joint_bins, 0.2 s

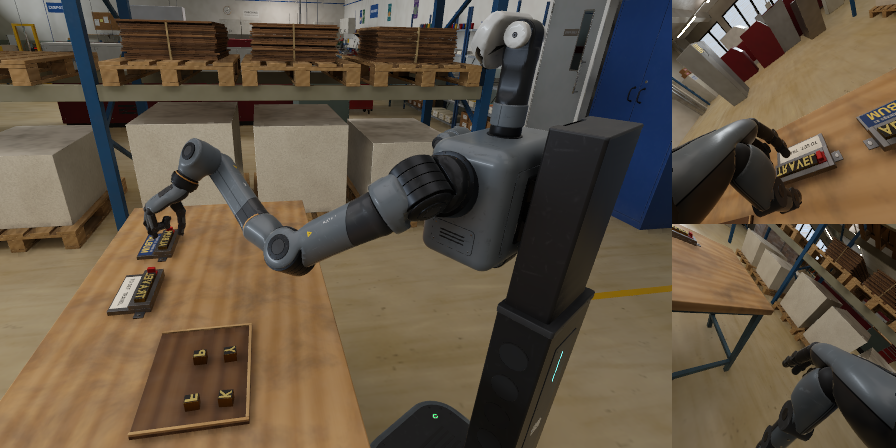R joints 2 -1 -1 144 -2 -108 0, 431 -259 975, 0 0 -100, 100 0 0, 96, tips 17 -13 122, 29 106 123, 6 107 125, -18 107 121. L joints 37 39 -4 76 4 -101 69, 628 517 981, 1 -1 -100, -27 -96 1, 28, tips 16 -16 124, 26 -76 125, 6 -44 75, -13 -40 67. Torso joints 650. Base. Camera -327 781 1445, 68 -60 -43, -65 -76 2

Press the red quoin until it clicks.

done
